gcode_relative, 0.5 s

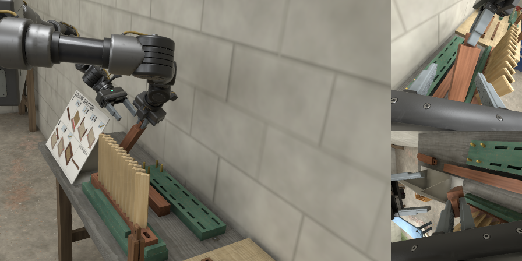R 510 46 302, -10 60 -79, 56 -62 -55, 12. L 471 146 300, 49 -70 -52, -83 -56 -2, 72. Base. Camera 214 -1238 790, 34 87 -35, 94 -33 10

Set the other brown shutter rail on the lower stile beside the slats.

T1 G91 G1 X-61.7 Y46.0 Z6.9 A-7.6 B-15.5 C26.4 S0.0
T2 G91 G1 X27.9 Y107.4 Z-32.7 A14.2 B6.3 C-4.3 S71.5
